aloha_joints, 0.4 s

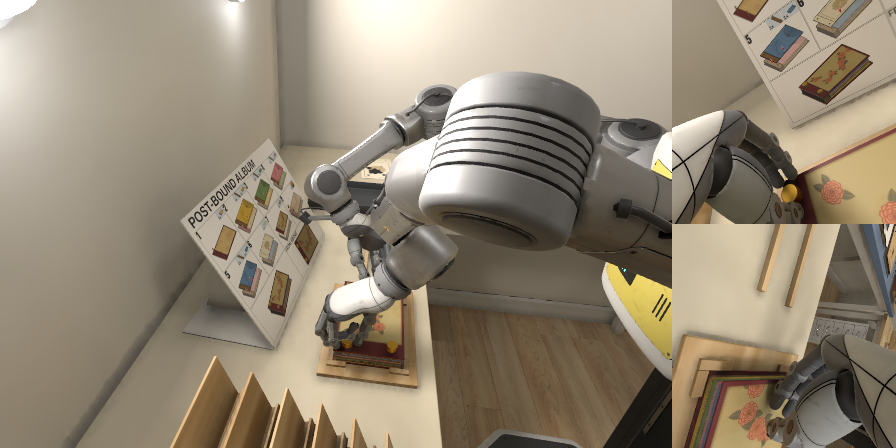R joints 81 49 -97 76 -47 90 -33, 538 -123 865, -28 72 -64, -69 -61 -39, 8, tips 17 38 135, 25 63 136, 7 63 135, -11 44 71. L joints 110 33 -114 107 -116 61 -61, 574 35 862, 0 -1 -100, -98 -18 0, 23, tips 15 -31 135, 26 -70 135, 7 -70 135, -11 -44 71. Torso joints 650. Base. Camera 535 551 1411, 11 -85 -52, -99 -15 4
[1.928, 0.576, -1.984, 1.862, -2.026, 1.065, -1.073, 0.22, 0.015, -0.031, 0.135, 0.026, -0.070, 0.135, 0.007, -0.070, 0.135, -0.011, -0.044, 0.071, 1.418, 0.860, -1.701, 1.326, -0.814, 1.570, -0.580, 0.08, 0.017, 0.038, 0.135, 0.025, 0.063, 0.136, 0.007, 0.063, 0.135, -0.011, 0.044, 0.071, 0.650, 0.000, 0.000, 0.000]

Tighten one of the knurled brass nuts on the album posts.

[1.864, 0.408, -1.923, 1.543, -1.611, 1.487, -0.613, 0.22, 0.015, -0.031, 0.135, 0.026, -0.070, 0.135, 0.007, -0.070, 0.135, -0.011, -0.044, 0.071, 1.415, 0.857, -1.703, 1.325, -0.816, 1.568, -0.581, 0.13, 0.016, 0.038, 0.135, 0.028, 0.073, 0.138, 0.007, 0.062, 0.136, -0.011, 0.044, 0.072, 0.649, 0.000, 0.000, 0.000]
